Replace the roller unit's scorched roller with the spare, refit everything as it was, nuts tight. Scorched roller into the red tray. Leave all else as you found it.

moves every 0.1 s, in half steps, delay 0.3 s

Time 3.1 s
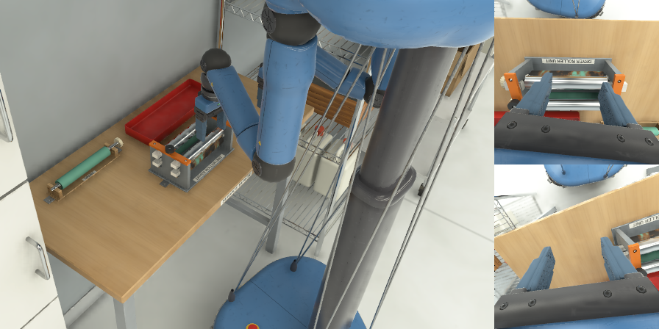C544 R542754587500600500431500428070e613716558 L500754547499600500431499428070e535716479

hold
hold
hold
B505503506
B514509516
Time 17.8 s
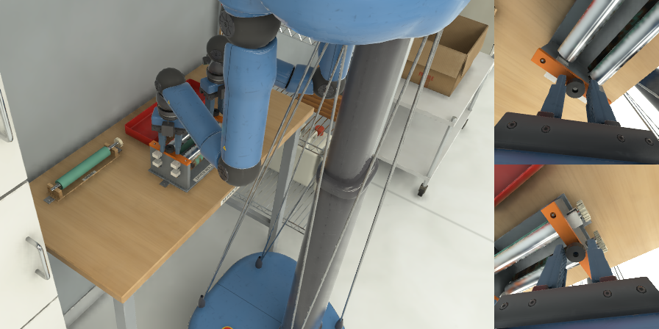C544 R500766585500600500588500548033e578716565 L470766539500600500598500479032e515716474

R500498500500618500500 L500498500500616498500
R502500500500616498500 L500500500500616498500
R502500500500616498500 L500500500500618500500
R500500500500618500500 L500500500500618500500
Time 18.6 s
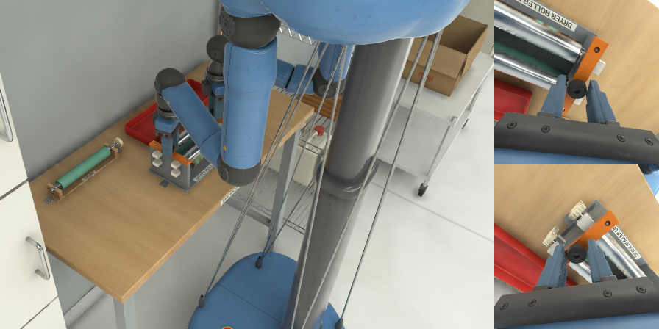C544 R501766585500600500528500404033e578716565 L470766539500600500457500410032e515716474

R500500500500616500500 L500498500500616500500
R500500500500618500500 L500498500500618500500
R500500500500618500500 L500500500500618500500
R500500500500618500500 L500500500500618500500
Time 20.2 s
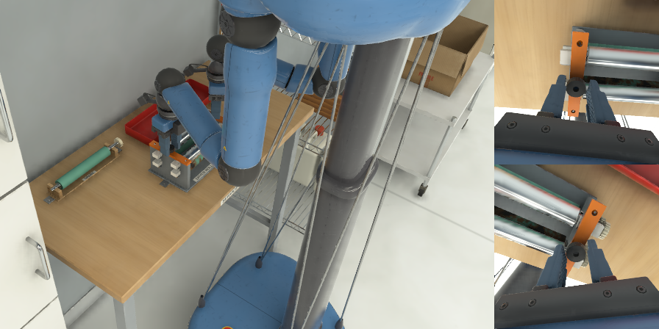C544 R500766585500600500501500600033e578716565 L470766539500600500566500575032e515716474

R500500500500492500500 L502500502500492500500
R500500500500450500500 L502500502500450500500
R500498500500406500500 L502500502500406500500
R500498500500386500500 L502500502502386500500
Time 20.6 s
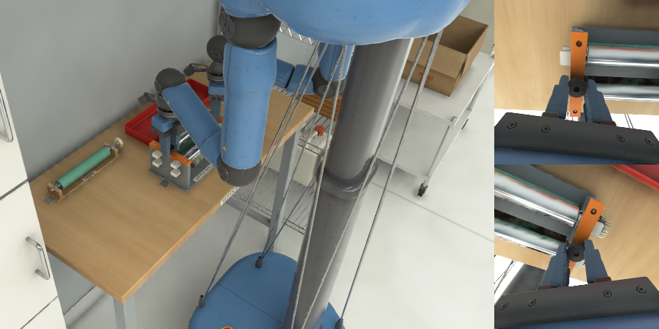C544 R500766584500600500502500600025e578716565 L469766539500600500567501574025e515716474

R500498500500382502500 L502500502502380500500
R500498500500384502500 L502498500500380500500
R502498498500384500500 L502498500500382500500
R502498498500382500500 L502498500500382500500
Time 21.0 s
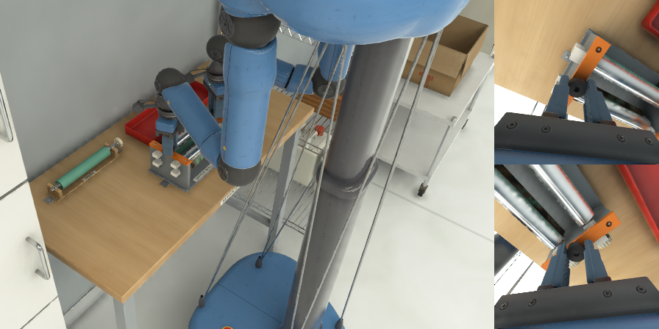C544 R500766585500600500445500584025e577716565 L470766539500600500515500599025e515716474

R502498498500382500500 L502498500500382500500
R502498498500382500500 L502498500500382500500
R503498497500382500500 L504498499500382500500
R503498497500382500500 L504498499500382502500
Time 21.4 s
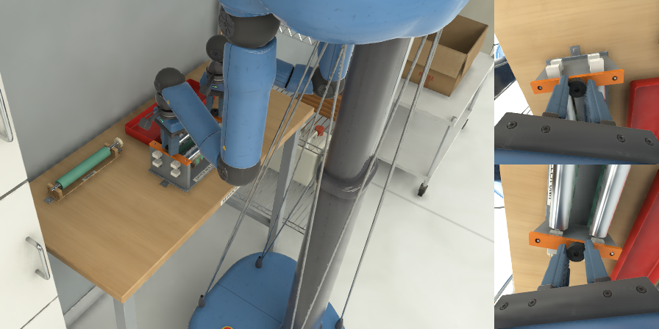C544 R500766585500600500401500510025e577716565 L469766539500600500432500573025e515716474

R504498499500382500500 L503498497500382502500
R504498499500382500500 L503498497500382500500
R504498499500382500500 L504498499500384500500
R504498499500382500500 L506498499500384500500
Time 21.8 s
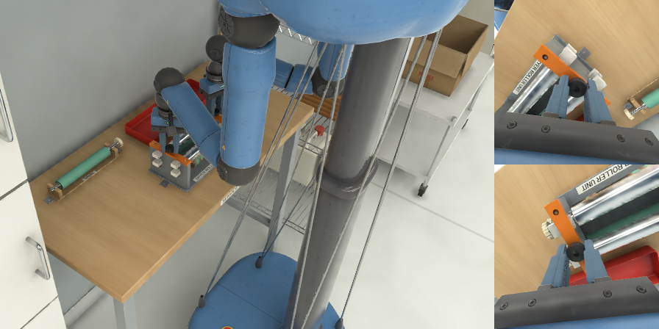C544 R500766585500600500430500429025e577716565 L469766539500600500400500492025e515716474

R504498499498384500500 L506498499500382500500
R504498501500384500500 L506498499500382500500
R504498501500382500500 L506498499500382500500
R504498501500382500500 L506498499500382500500
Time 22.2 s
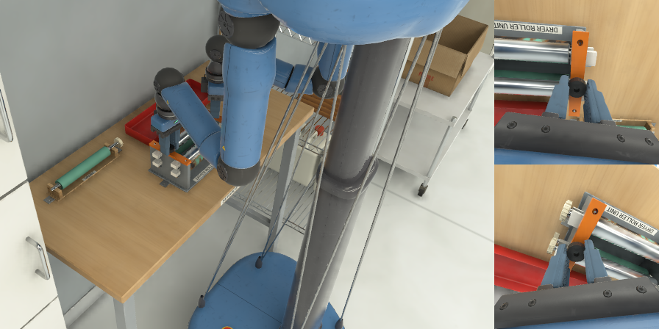C544 R500766584500600500513500401025e577716565 L469766539500600500443500418025e515716474

R504498501500382500500 L506498501500382500500
R504498501500382500500 L506498501500382500500
R502498502500382500500 L506498501500382500500
R502498502500382500500 L506498501500382500500
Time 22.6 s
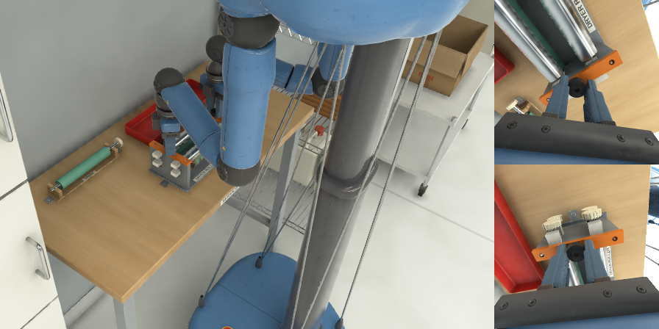C544 R500766584500600500585500448025e577716565 L469766539500600500530500404025e515716474

R502498502500382500500 L504498501500384500500
R502498502500382500500 L504498501500384500500
R502498502500392502510 L505498503500390500510
R500498502500432500508 L505498503500432500507
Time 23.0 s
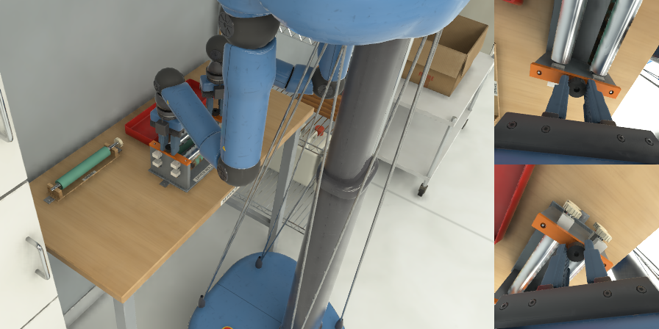C544 R500766584500600500594500534025e578716565 L469766539500600500593500464025e515716474

R500498502500476500500 L504498501500478500500
hold
L502500502500500502500
R502500500
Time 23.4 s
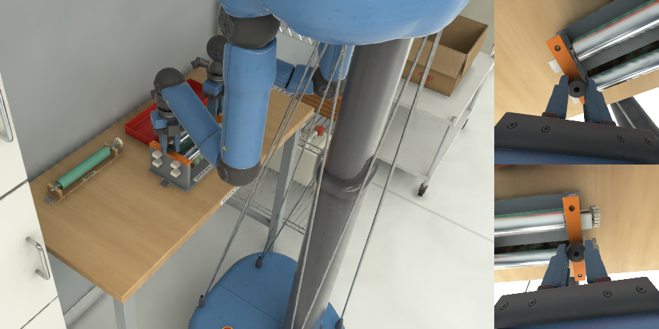C544 R500766584500600500550500587025e578716565 L469766539500600500594500533025e515716474

hold
hold
hold
R500500500 L500498500
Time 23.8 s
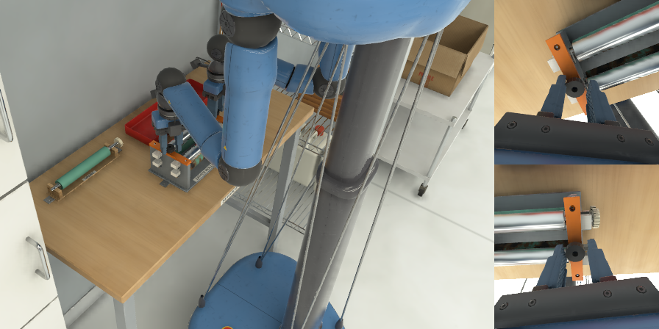C544 R501766585500600500546500589033e578716565 L470766539499600500593501537032e515716474

hold
hold
hold
R500500500500550500500 L500500500500550498500
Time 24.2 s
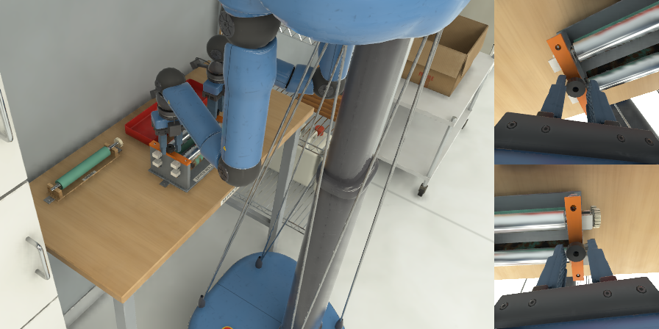C544 R500766584500600500546500589033e578716565 L470766539499600500593501537032e515716474

R500500500500600500500 L500500500500600498500
R500500500500616500500 L500500500500616500500
R500498500500618500500 L500500500500618500500
R500498500500618500500 L500500500500618500500
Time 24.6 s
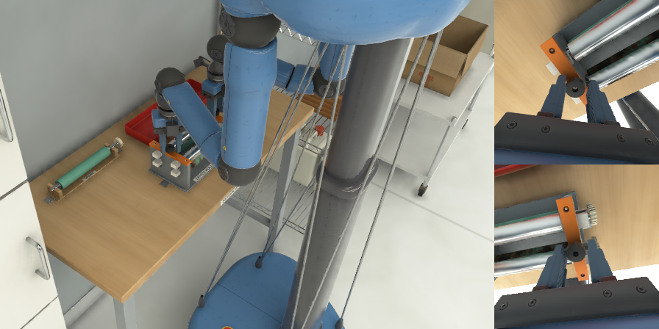C544 R501766585500600500567500574033e578716565 L470766539500600500599500512032e515716474

R500500500500618500500 L500498500500618500500
R500500500500618500500 L500498500500618500500
R500500500498616500500 L500500500500616500500
R500500498498616500500 L500500500500616500500
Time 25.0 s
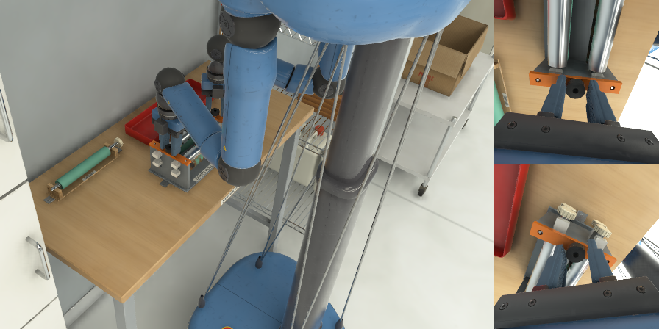C544 R500766585500600500600500505033e578716565 L470766539500600500579500438032e515716474

R500500500500618498500 L502500500500618500500
R500498500500618498500 L502500500500618500500
R500498500500618500500 L500500500500618500500
R502500500500618500500 L500500500500618500500
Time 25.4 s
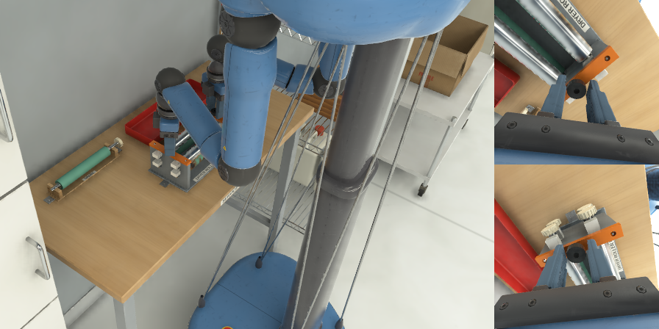C544 R500766584500600500558500419033e578716565 L470766539500600500490500400032e515716474

R500500500500618500500 L500500500498618500500
R500500500500616500500 L500498500498616500500
R500500500500616500500 L500498500500616500500
R500500500500618500500 L500500500500618500500
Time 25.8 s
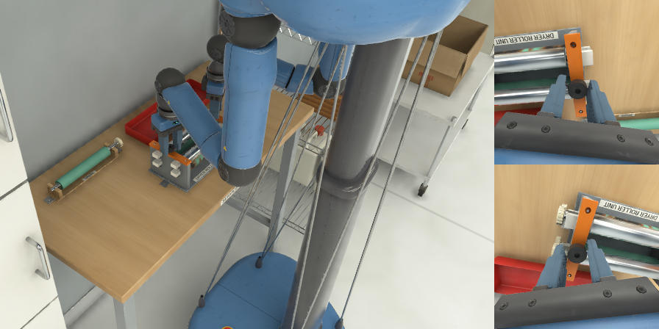C544 R501766585500600500472500404033e578716565 L470766539500600500416500446032e515716474

R500498500500618500500 L500500500500618500500
R500498500500618500500 L500500500500618500500
R500500500500618500500 L500500500500618500500
R500500500498618500500 L500500500500618500500
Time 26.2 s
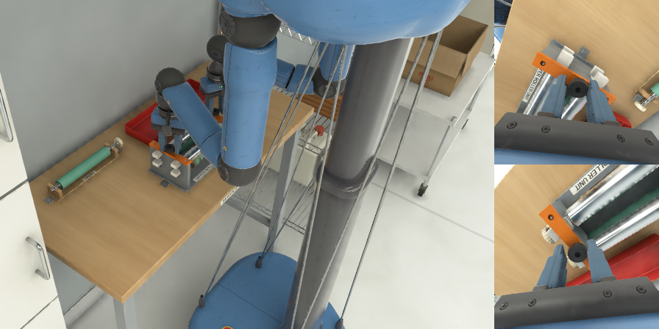C544 R500766585500600500408500462033e578716565 L470766539500600500405500532032e515716474

R500500500498618500500 L500498500500618500500
R500500500500616500500 L500498500500616500500
R500500498500616500500 L500500500500618500500
R500498498500618500500 L500500500500618500500
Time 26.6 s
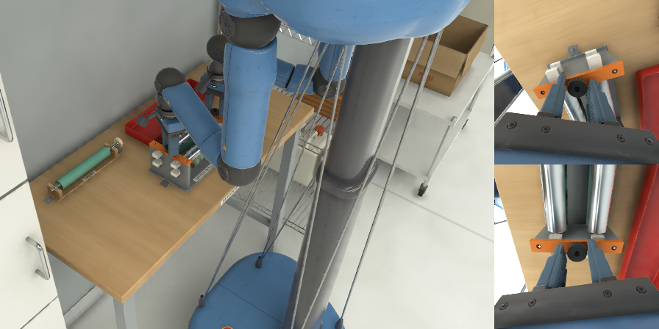C544 R500766585500600500412500548033e578716565 L470766539500600500466500594032e515716474

R502498500500610500483 L500500500500608500483
R500500500500568500500 L500500500500568500500
R500500500500524500500
hold
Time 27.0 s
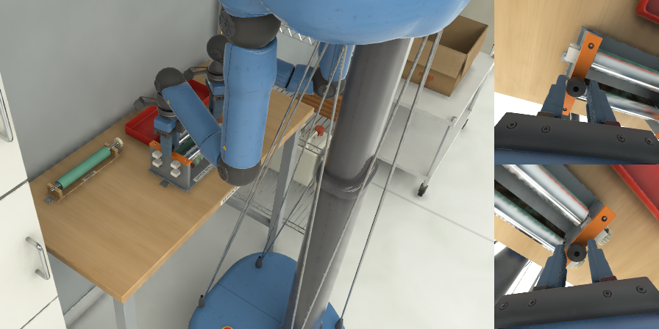C544 R500766584500600500472500596033e578716565 L470766539500600500542500591032e515716474

L502498502500500500500
hold
R502500500500492500500 L502498502502492500500
R502500500500450500500 L502498502502450500500
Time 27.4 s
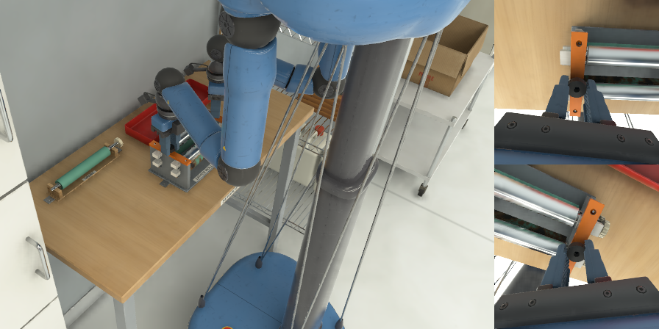C544 R500766584500600500502500600026e578716565 L469766539500600499567500574025e515716474

R502500500500404500500 L502498502500404500500
R502500500500386500500 L502498502500384500500
R502500500500384500500 L502498502502382500500
R502500500500382500500 L502498500500382500500
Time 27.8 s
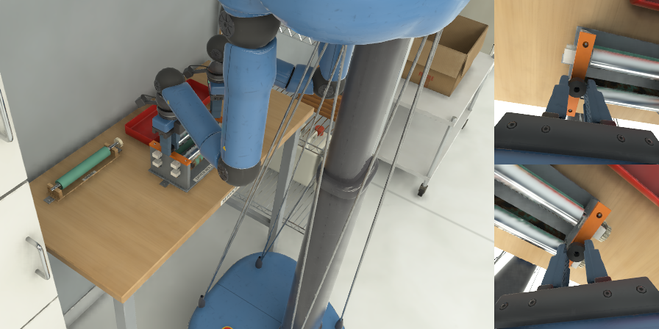C544 R500766584500600500476500597026e578716565 L469766539500600500546500589025e515716474

R502500500500382500500 L502498500500382500500
R502500500500382500500 L502498500500382502500
R502500500500382500500 L502498500500382500500
R502500500500382500500 L502498500500382500500
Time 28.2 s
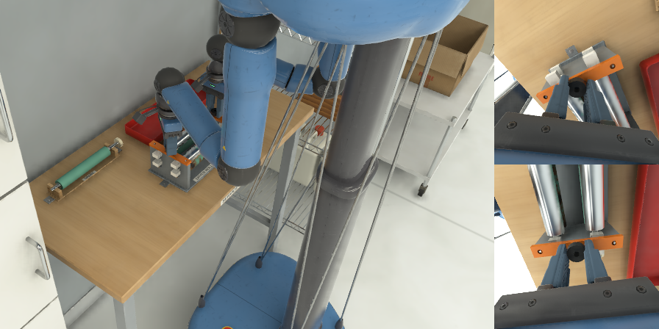C544 R500766585500600500409500542026e578716565 L470766539500600500460500592025e515716474

R502500500500382500500 L504498499500382500500
R502500500500382502500 L503498497500382500500
R504500499500384502500 L503498497500382500500
R504500499500384500500 L503498497500382500500
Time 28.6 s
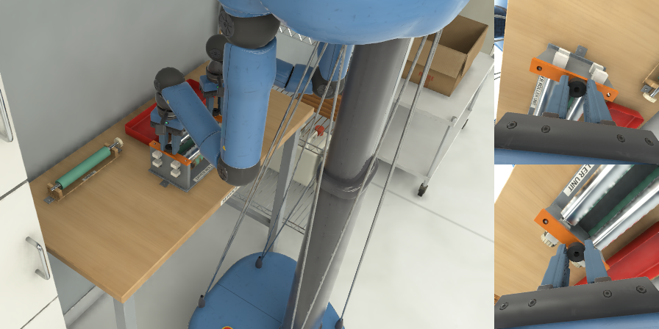C544 R500766585500600500411500455026e577716565 L469766539500600500403500526025e515716474

R504500499500382500500 L505498497500382500500
R504500499500382500500 L506498499500382500500
R504500499500382500500 L506498499500382500500
R504500499500382500500 L506498499500382500500
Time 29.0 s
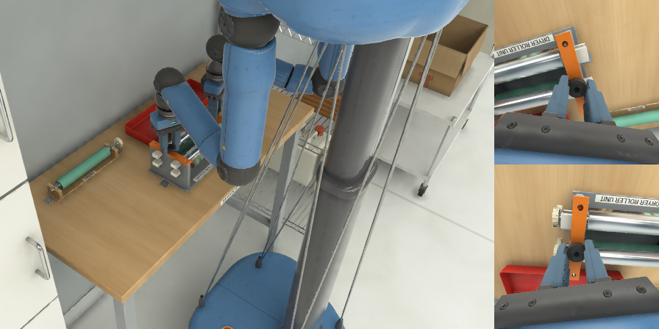C544 R500766584500600500478500402026e577716565 L469766539500600500420500440025e515716474

R504500501500382500500 L506498499500384500500
R504500501500382500500 L506498499500384498500
R502500502500382500500 L506498501500382498500
R502500502500382500500 L506498501500382500500
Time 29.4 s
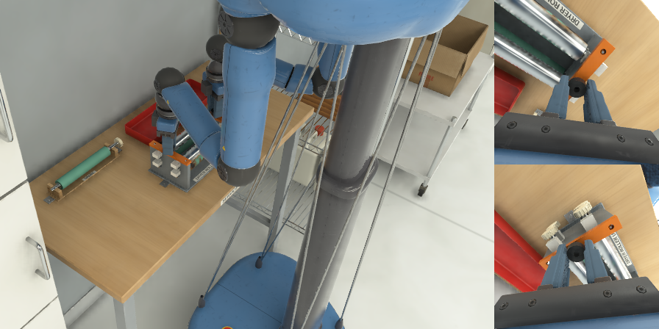C544 R500766584500600500563500422026e578716565 L469766539499600500497500400025e515716474

R502500502500384500500 L506498501502382500500
R502500502500384500500 L506498501502382500500
R502500502500382500500 L506498501500384500500
R502500502500382500500 L504498501500384500500
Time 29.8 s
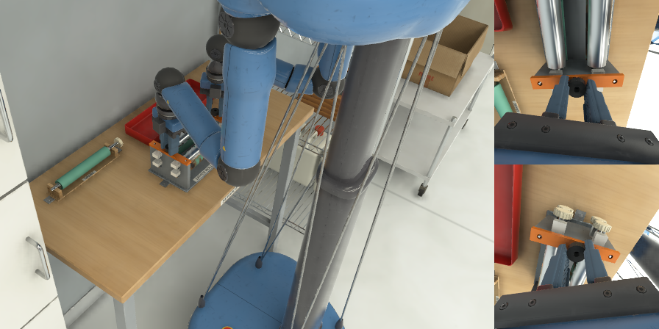C544 R500766584500600500600500501026e577716565 L469766539499600500576500435025e515716474

R502500502500390500510 L505498503500390500510
R502500502500432500507 L505498503500432500508
R502500500500476500500 L504498501500476500500
L502498502
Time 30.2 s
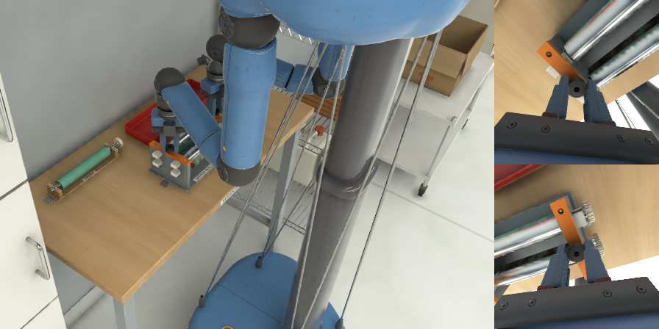C544 R500766584500600500570500571026e577716565 L469766539500600500600500507025e515716474

hold
hold
R498498500
hold
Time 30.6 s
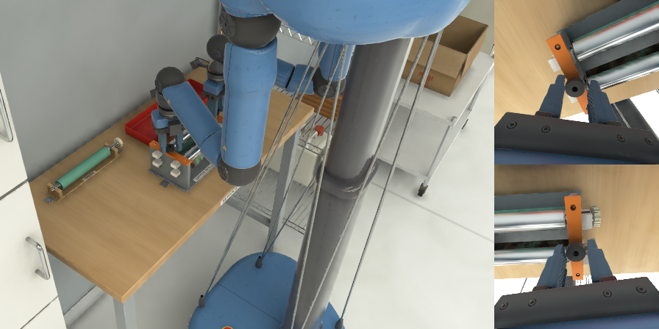C544 R501766584500600500545500589033e578716565 L470766539500600500593500537035e515716474

hold
hold
hold
hold
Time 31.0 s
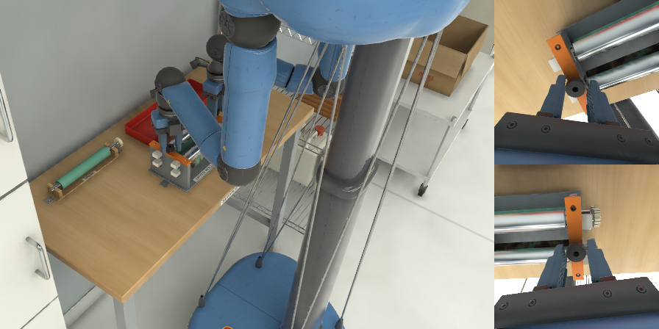C544 R500766584500600500546500589033e577716565 L470766539500600500593500537033e515716474

R500500500500550500500 L500500500500550500500
R500500500500600500500 L500500500500600500500
R500500500500616500500 L500500500500616500500
R500500500500616500500 L500500500500618500500
R502500500500618500500 L500500500500618500500
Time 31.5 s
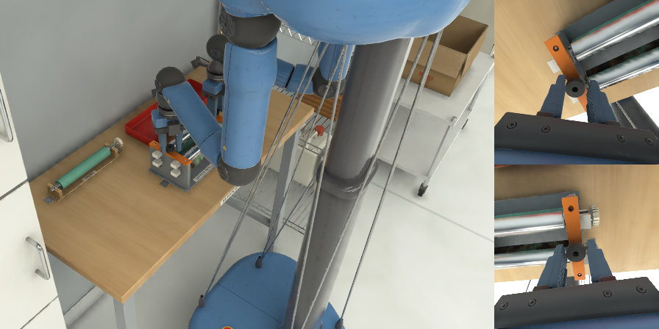C544 R500766585500600500559500581033e577716565 L470766539500600500597500523033e515716474

R502500500500618500500 L500500500500618500500
R500498500500618500500 L500498500500618498500
R500498500500618500500 L500498498500618498500
R500500500500618500500 L500500500500618500500
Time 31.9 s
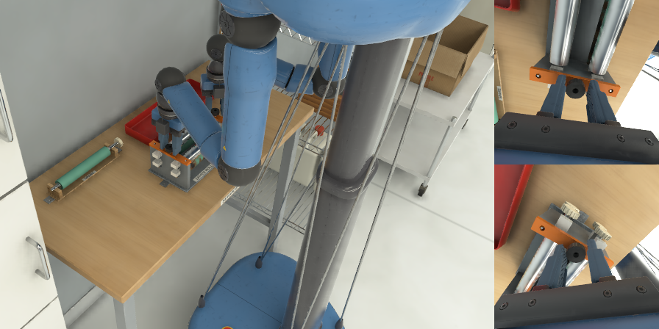C544 R501766585500600500600500506033e578716565 L470766539499600500579500438033e515716474

R500500498500618500500 L502500500500616500500
R500500498500618500500 L502500500500616500500
R500500500500616500500 L500500500500618500500
R500500500498616500500 L500500500500618500500
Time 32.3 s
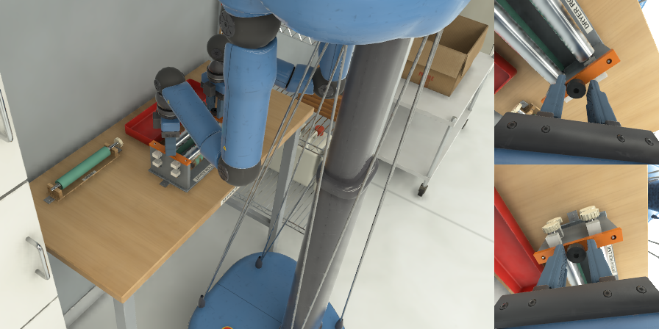C544 R501766585500600500566500425033e578716565 L470766539500600500501500400033e515716474

R500500500498618500500 L500500500500618500500
R500500500500618498500 L500500500500618500500
R500498500500618498500 L500498500500616500500
R500498500500616500500 L500498500500616500500
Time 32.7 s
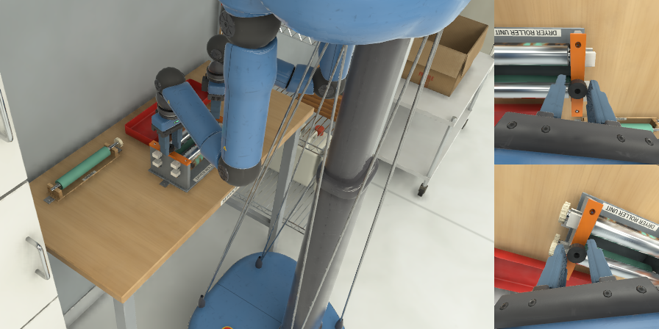C544 R500766584500600500484500401033e578716565 L470766539500600500422500437033e515716474

R500500500500616500500 L500500500500618500500
R500500500500618500500 L500500500500618500500
R500500500500618500500 L500500500500618500500
R500500500500618500500 L500500500500618502500
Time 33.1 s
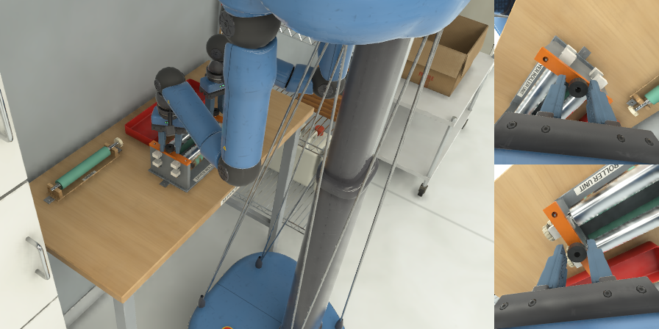C544 R500766584500600500413500451033e577716565 L470766539500600500402500521033e515716474

R500500500500618500500 L500500500500616502500
R500498500500618500500 L500498500500616500500
R502498500500618500500 L500498500500618500500
R500500500500616500500 L500500500500618500500
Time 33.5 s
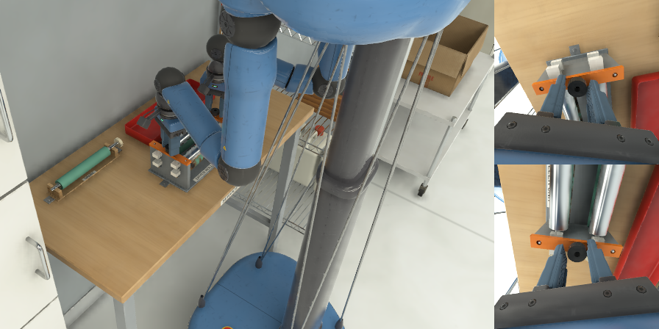C544 R500766584500600500408500538033e577716565 L470766539500600500456500590033e515716474

R500500500500608500483 L500500500500610500483
R500500500500568500500 L500500500500568500500
R500500500500524500500 L500500500500524500500
hold
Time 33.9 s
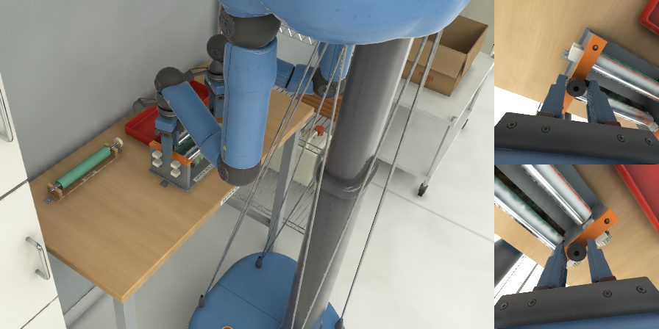C544 R500766584500600500472500596033e578716565 L470766539500600500542500591033e515716474

L502500502
hold
R500500500500492500500 L502500502500490500500
R500500500500450500500 L502500502500450500500
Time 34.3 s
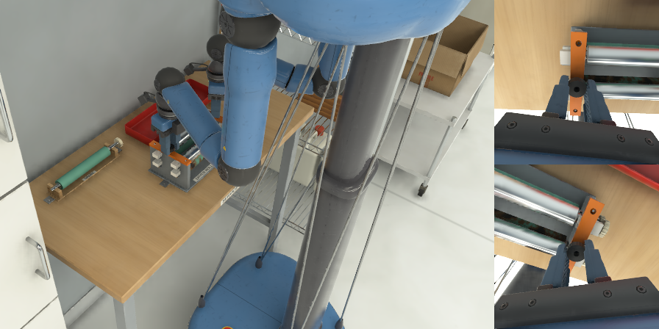C544 R500766584500600500502500600026e578716565 L469766539500600500568500574025e515716474

R500500500500406500500 L502500502500406500500
R500500500500386500500 L502500502500384500500
R500500500500382500500 L502500502500380500500
R500500500500382500500 L502500500500380500500
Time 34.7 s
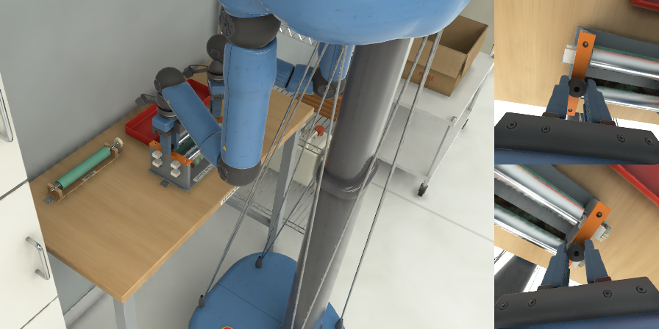C544 R500766585500600500476500597026e577716565 L469766539500600500547500588025e515716474

R502500498500382500500 L502500500500380500500
R502500498500382502500 L502500500500380500500
R502500498500382500500 L502500500500382500500
R502500498500384500500 L502500500500382500500
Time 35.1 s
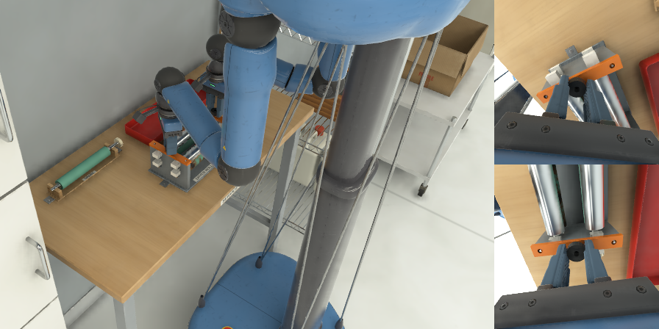C544 R500766585500600500409500542026e577716565 L469766539500600500460500592025e515716474

R503500497498384500500 L504500499500382500500
R503500497500382500500 L504500499500382500500
R504500499500382500500 L504500499500382500500
R504500499498382500500 L503500497500384500500
